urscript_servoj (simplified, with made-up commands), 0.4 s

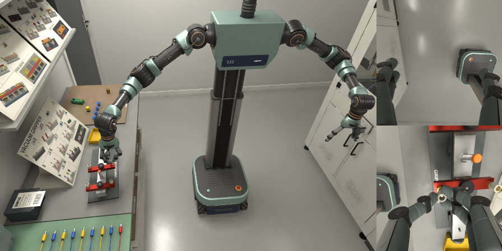R joints 9 57 61 -127 80 -121, 403 -677 120, 1 -8 -100, 12 -99 8, 3, tips 0 -10 145, 12 11 146, -12 9 146. L joints -13 64 100 -118 81 -81, 378 502 139, 0 0 -100, 0 -100 0, 126, tips 0 75 145, 12 -74 147, -12 -74 147. Torso joints 880. Base. Camera 1225 -391 1046, -74 8 -66, 9 100 1
right: servoj([0.1521, 0.9955, 1.0597, -2.2220, 1.3950, -2.1067])
right: rq_move(249)
right: set_thumb([0.000, -0.010, 0.145])
right: set_index([0.012, 0.011, 0.146])
right: set_middle([-0.012, 0.009, 0.146])
left: servoj([-0.2343, 1.1151, 1.7470, -2.0567, 1.4171, -1.4110])
left: rq_move(0)
left: set_thumb([0.000, 0.075, 0.145])
left: set_index([0.012, -0.074, 0.147])
left: set_middle([-0.012, -0.074, 0.147])
set_torso([0.880])
set_base([0.000, 0.000, 0.0000])

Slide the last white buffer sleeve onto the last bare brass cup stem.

right: servoj([0.1622, 0.9765, 1.0348, -2.2408, 1.3806, -2.1202])
right: rq_move(255)
right: set_thumb([0.000, -0.003, 0.142])
right: set_index([0.012, 0.005, 0.144])
right: set_middle([-0.012, 0.004, 0.144])
set_base([0.000, 0.000, 0.0001])
